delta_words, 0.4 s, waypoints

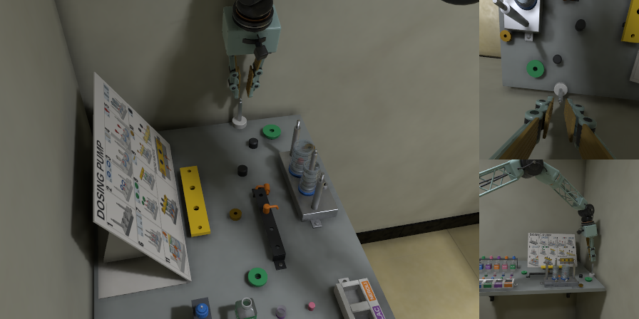R 36 742 959, -4 98 20, -98 0 -18, 24. Base. Camera 885, 3 73 68, 100 -4 0

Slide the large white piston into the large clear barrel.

R left 5 down 2 away 7 tipaway 1 ccw 2 B500500500
